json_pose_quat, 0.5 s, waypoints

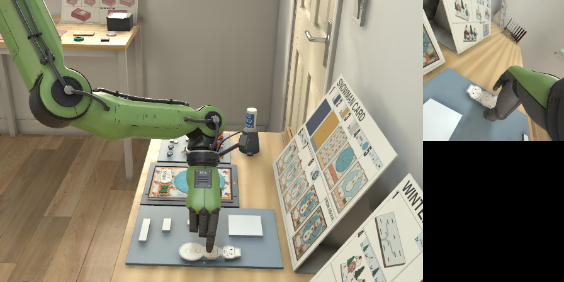R 313 -515 42, 0 -3 -100, -62 -79 3, 35, tips 15 12 125, 15 81 126, 6 44 74, -10 40 66. Base. Camera -163 -1138 645, 54 71 -45, 80 -60 2
{"arm": {"position": [0.313, -0.515, 0.042], "rotation": [0.017, 0.945, -0.326, 0.003], "gripper": 0.035, "thumb": [0.015, 0.012, 0.125], "index": [0.015, 0.081, 0.126], "middle": [0.006, 0.044, 0.074], "ring": [-0.010, 0.040, 0.066]}, "base": [0.000, 0.000, 0.000]}

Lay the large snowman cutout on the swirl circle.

{"arm": {"position": [0.310, -0.524, 0.023], "rotation": [0.010, 0.947, -0.323, -0.001], "gripper": 0.036, "middle": [0.007, 0.044, 0.075]}}
